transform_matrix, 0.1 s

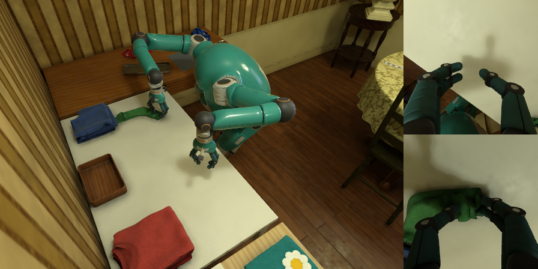R 403 30 24, 5 -6 -100, -73 68 -8, 35, tips 0 -27 145, 12 25 147, -12 25 147. L 285 500 102, 0 -1 -100, 85 -52 1, 30, tips 0 24 146, 12 -23 146, -12 -23 147. Base. Camera 492 1160 958, -20 -68 -71, -96 29 -1
right matrix: -0.684 -0.728 0.054 0.403 -0.730 0.681 -0.059 0.030 0.006 -0.079 -0.997 0.024; gripper: 0.035; thumb: 0.000 -0.027 0.145; index: 0.012 0.025 0.147; middle: -0.012 0.025 0.147
left matrix: 0.519 0.855 -0.002 0.285 0.855 -0.519 -0.013 0.500 -0.012 0.005 -1.000 0.102; gripper: 0.030; thumb: 0.000 0.024 0.146; index: 0.012 -0.023 0.146; middle: -0.012 -0.023 0.147
base: 0.000 0.000 0.000

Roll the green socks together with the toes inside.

right matrix: -0.684 -0.728 0.054 0.403 -0.730 0.681 -0.057 0.030 0.005 -0.078 -0.997 0.017; middle: -0.012 0.026 0.147
left thumb: 0.000 0.024 0.145
